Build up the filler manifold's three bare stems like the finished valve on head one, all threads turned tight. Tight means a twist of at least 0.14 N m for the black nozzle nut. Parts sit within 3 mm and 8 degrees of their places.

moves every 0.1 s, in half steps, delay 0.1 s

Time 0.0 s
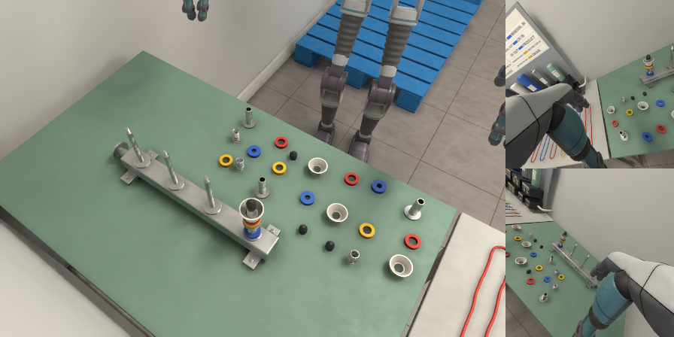C556 R473615443500600501468501405119t521486652i530630654m506630655e452498560 L603617361500600501532499595119t521513652i530370654m506370654e702617432

hold
B501501499
B504504496
B508508492
B513513488
B517517484
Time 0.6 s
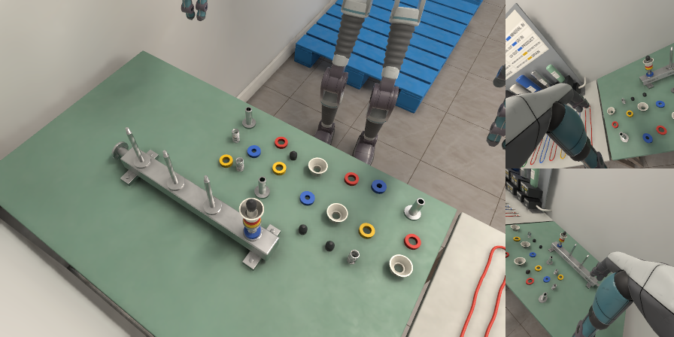C556 R473615443501600500467500406119t521486652i530630654m506630655e453498560 L602617360500600501533500594119t521513652i530370654m506370654e702617428

B521520480
B525523476
B528526473
B530529470
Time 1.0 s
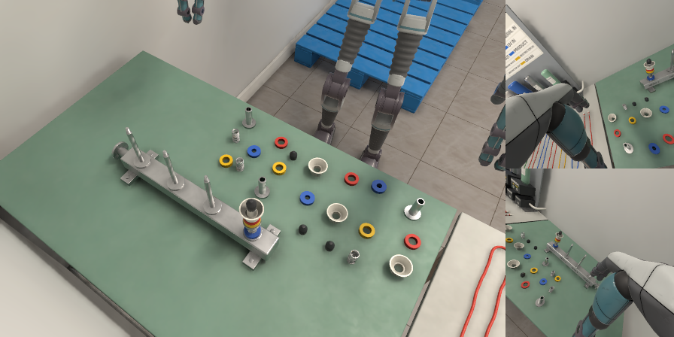C556 R472615439500600500461501408119t521486652i530630654m506630655e459498558 L596617349500600501539499592119t521513652i530370654m506370654e699617412

B533531468
B536533466
B537535465
B538536463
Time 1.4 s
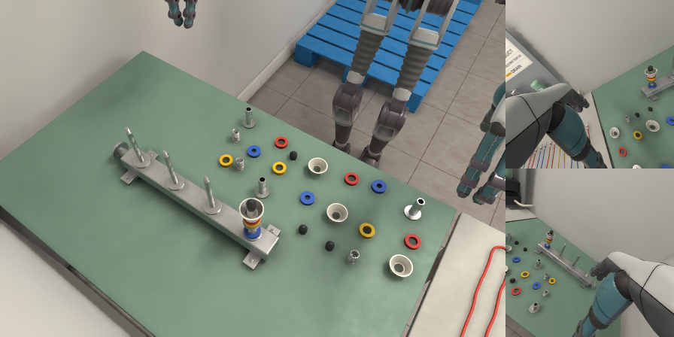C556 R469615435501600500452500412119t521486652i530630654m506630655e467498554 L584617333500600501547499588119t521513652i530370654m506370654e693617386

B539537462
B540537462
B540537462
B540536463
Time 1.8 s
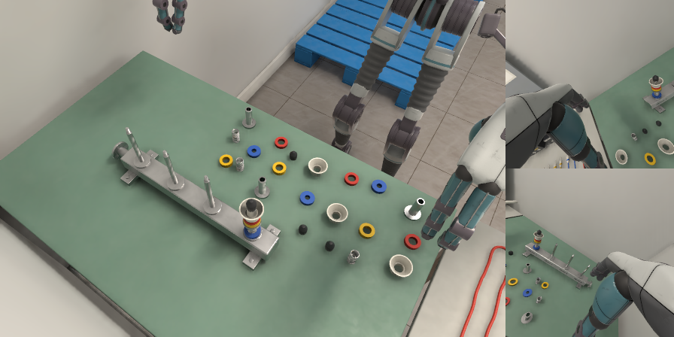C556 R465615429501600500443501418119t521486652i530630654m506630655e477498548 L568617315500600501557499582119t521513652i530370654m506370654e682617356

B538535464
B536534465
B534532467
B532530469
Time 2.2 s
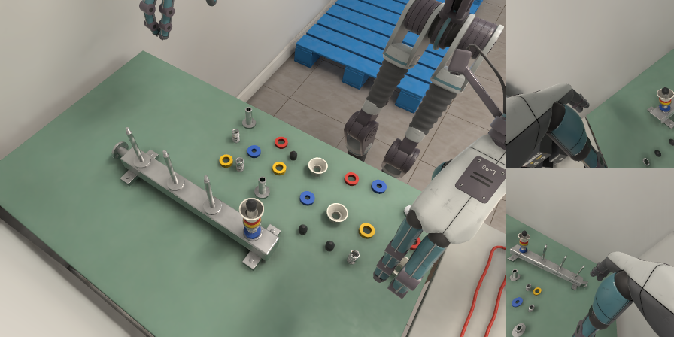C556 R461615424501600500434501425119t521486652i530630654m506630655e486498541 L551618299500600501565499576119t521513652i530370654m506370654e669617328

B529528472
B526525475
B523521479
B519518482
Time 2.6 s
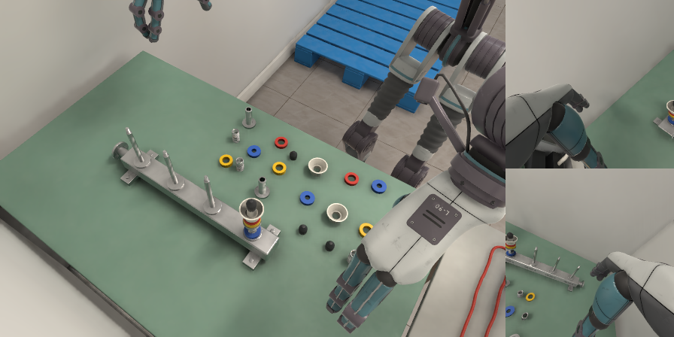C556 R458615421501600500428501431119t521486652i530630654m506630655e493498535 L536618289500600501572499570119t521513652i530370654m506370654e656617307

B514514486
B510510489
B506506494
hold
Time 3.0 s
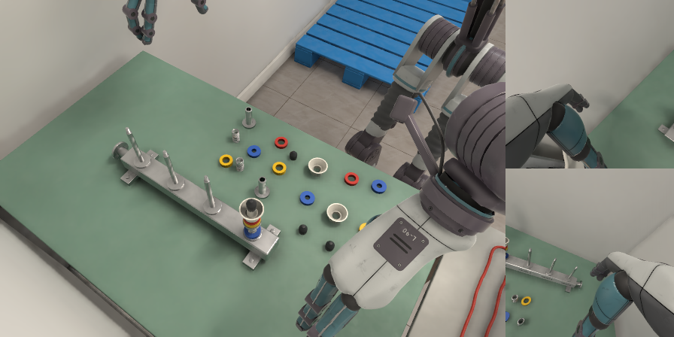C556 R456615419501600500425501434119t521486652i530630654m506630655e496498532 L528618284501600501575499566119t521513652i530370654m506370654e649617296

hold
hold
hold
hold
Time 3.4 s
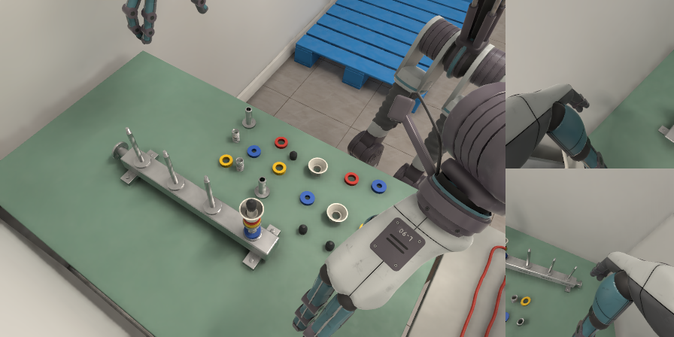C556 R455615419501600500425501434119t521486652i530630654m506630655e496498532 L528617284500600501575499566119t521513652i530370654m506370654e648617295

hold
hold
Ri498500500m500490500
Ri496500500m500463493
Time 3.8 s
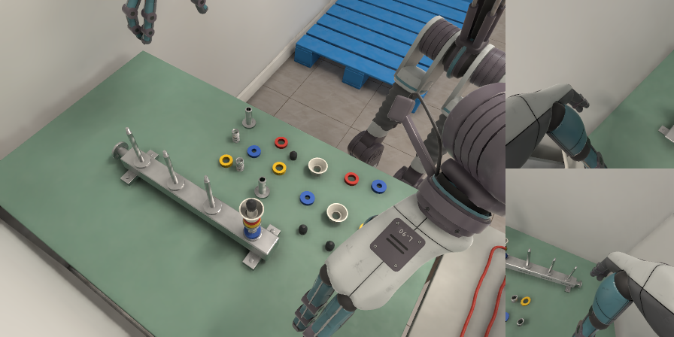C556 R455615419501600500425501434119t521486652i530630654m506630655e496498532 L528618284500600501575499566119t521513652i530370654m506370654e648617295

Ri493500499m501436468
Ri494500499m502440450
Rm503465449
hold
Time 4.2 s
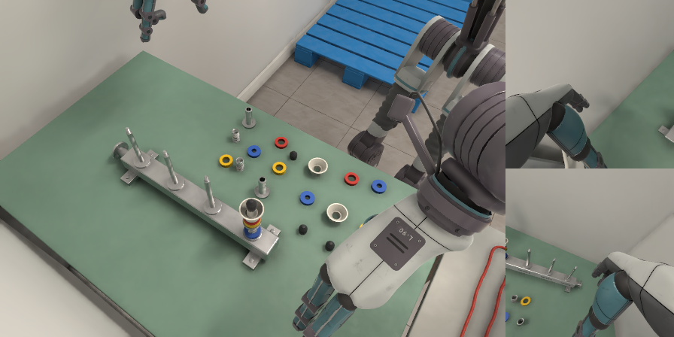C556 R455615419501600500425501434096t521486652i524629653m505576635e496498532 L528617284500600501575499566119t521513652i530370654m506370654e648617295

hold
Rm500499496
hold
R499500502
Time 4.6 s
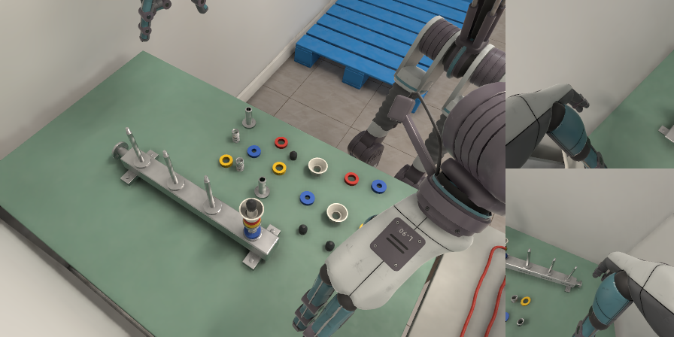C556 R455615419501600500425501434085t521486652i522629653m508554594e496498532 L528617284500600501575499566119t521513652i530370654m506370654e648617295

R498500506
R495502511498502499500
R494504515498504499500
R492504521498506499500
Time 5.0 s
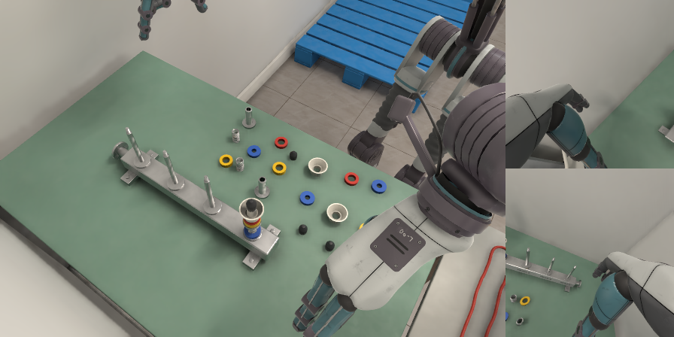C556 R455615420501600500424501435085t521486652i522629653m508554593e496499533 L528617284500600501575499566119t521513652i530370654m506370654e648617295

R490506526498506499500
R489508530497506497500
R488512534497506497500
R489514536495508496500
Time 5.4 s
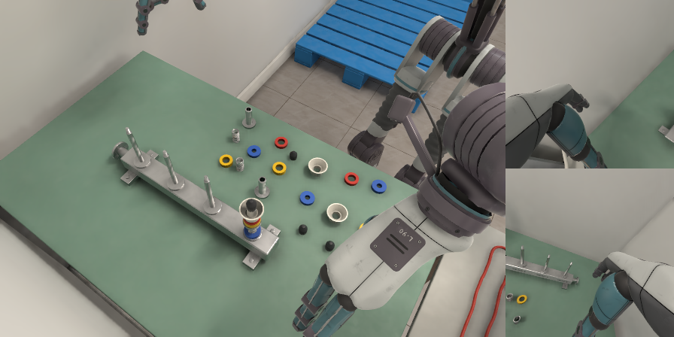C556 R453617426502600497421500438085t521486652i522629653m508554593e497502539 L528618284500600501575499566119t521513652i530370654m506370654e648617295

R491518539495508496500
R493522540495508496500e509542548
R495526538495508496500e508550550
R498532535493508494500e508554550
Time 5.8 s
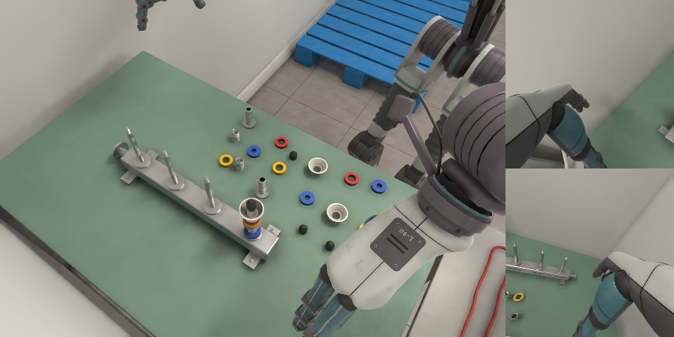C556 R451621434505600493418500443085t521486652i522629653m508554593e500509549 L528617284500600501575499566119t521513652i530370654m506370654e648617295

R501536532493508494500e507558548
R504540528492508493500e507562546
R510544522492506491500e506568543
R518550516491504489500e505576541
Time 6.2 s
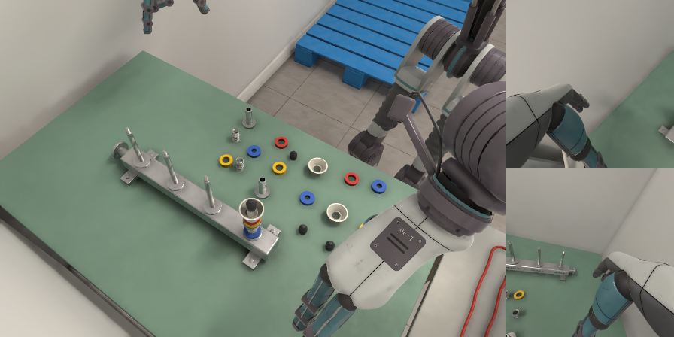C556 R452629441509599486415501448085t521486652i522629653m508554593e501522559 L528617284500600501575499566119t521513652i530370654m506370654e648617295

R523554507490504491500e503580534
R526556497490502491500e500586529
R533560487491500489500e497592524
R538556476489498488500e496592515
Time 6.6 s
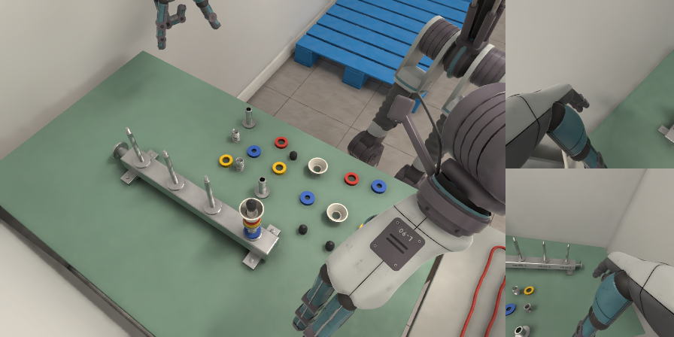C556 R457641441517596479414504449085t521486652i522629653m508554593e502539567 L528618284500600501575499566119t521513652i530370654m506370654e648618296

R546560465489498486500e491596508
R551558454489494486500e485596500
R558554444489492488500
R562550437489490488500
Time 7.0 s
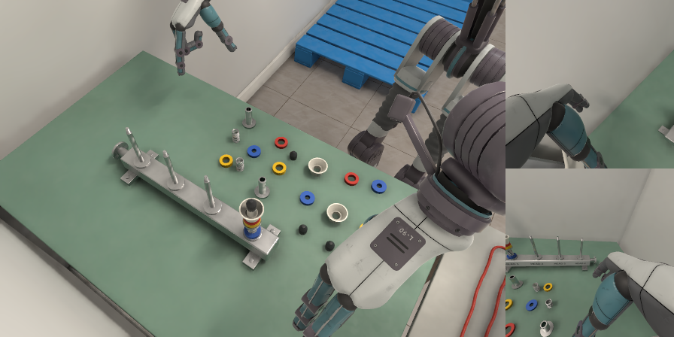C556 R468653432527592472416508446085t521486652i522629653m508554593e500560569 L528617284500600501575499566119t521513652i530370654m506370654e648617295

R569546428491488489500e479592473
R573540421490486491500e474586461
R588538407488482490500e468588447
R593536404490480491500e467586440
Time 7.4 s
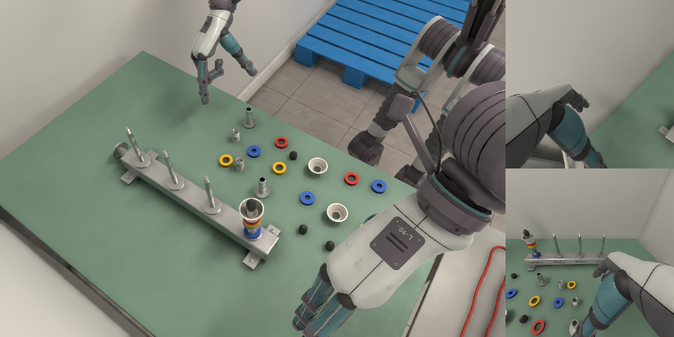C556 R484662417536588468422510438085t521486652i522629653m508554593e496579564 L528617284500600501575499566119t521513652i530370654m506370654e648617295

R587522411492480493500e470570439
R590518414492478493500e467562434
R595514417491478495500e467556428
R594510421492476498500e468548424
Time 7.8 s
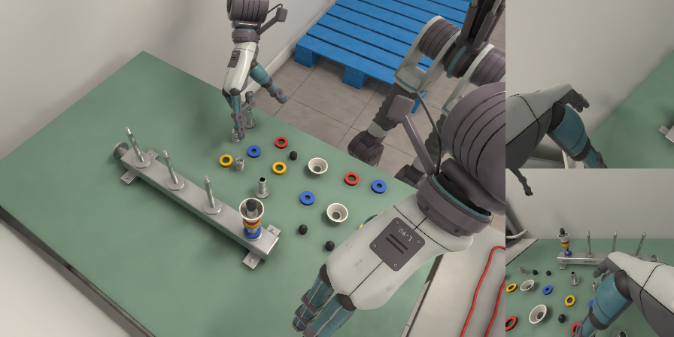C556 R501666400545584469432509427085t521486652i522629653m508554593e489595550 L528617284500600501575499566119t521513652i530370654m506370654e648617295

R593504425494476498500e469540422
R593504431494476498500e470534418
R591502439496476501500e470526418
R587498444495476503500e470518418
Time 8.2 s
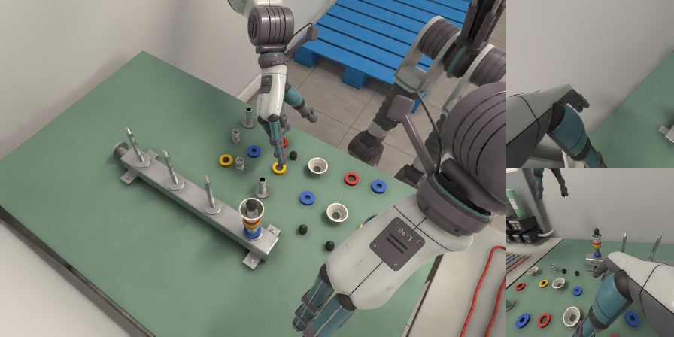C556 R524668383552582474448506415085t521486652i522629653m508554593e482605532 L528618284501600501575499566119t521513652i530370654m506370654e648617295

R585498452497476503500e474512419
R581500459497476503500e476506420
R575498466497478503500e479500423
R571502473499478504500e480498427
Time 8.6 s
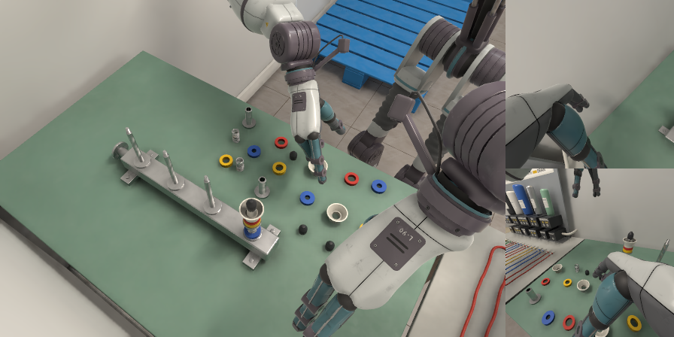C556 R542668373553583482464503407085t521486652i522629653m508554593e476608514 L528617284500600501575499566119t521513652i530370654m506370654e648617295

R563500477498480506500e483494430
R558502481500482506500e484490435
R552502486500482506500e486488440
R547502489500484506500e489486445
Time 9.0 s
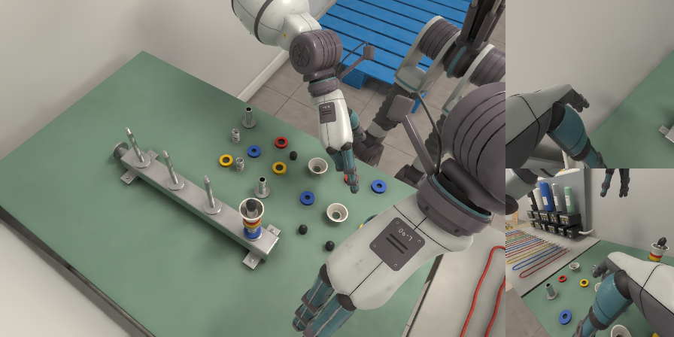C556 R556668369552585489478501403085t521486652i522629653m508554593e472607499 L528617284500600501575499566119t521513652i530370654m506370654e648617295

R540504493500486506500e491486452
R533502495501488504500e491486458
R528504498501488504500e492490464
R521502498501490504500e494490469
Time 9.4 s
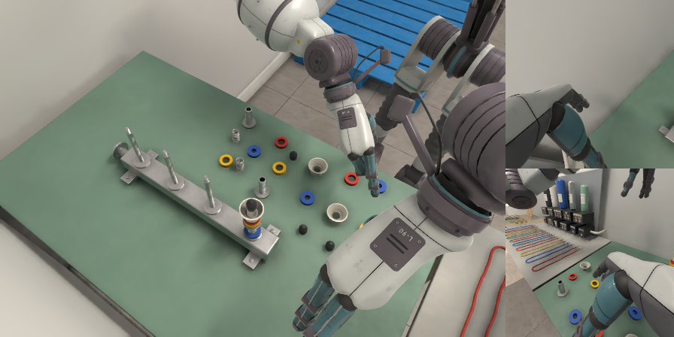C556 R564669368549587494488500401085t521486652i522629653m508554593e470604488 L528618284500600501575499566119t521513652i530370654m506370654e648617295

R517502499499494502500e497490476
R511500499499496502500e498492485
R508502500
hold
